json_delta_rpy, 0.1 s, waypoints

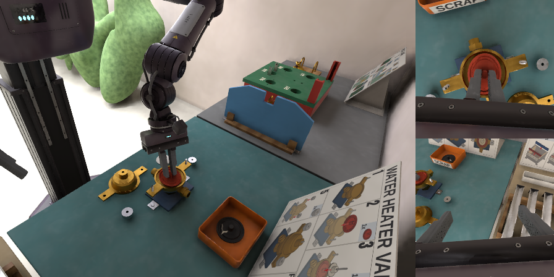R 385 -270 194, 74 30 -60, 42 -91 5, 110. L 488 54 79, 31 -13 -94, -37 -93 1, 11. Base. Camera 799 -279 548, -42 68 -61, 80 59 11

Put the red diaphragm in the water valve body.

{"right": {"position": {"x": 0.3, "y": 0.3, "z": 0.1}, "rotation": {"roll": -0.1, "pitch": 0.0, "yaw": 0.0}}, "left": {"position": {"x": -0.9, "y": -0.1, "z": 0.0}, "rotation": {"roll": -0.1, "pitch": 0.4, "yaw": 0.2}, "grip": 0.09}, "base": {"forward": 0.3, "left": -0.3, "turn_left": 0.0}}
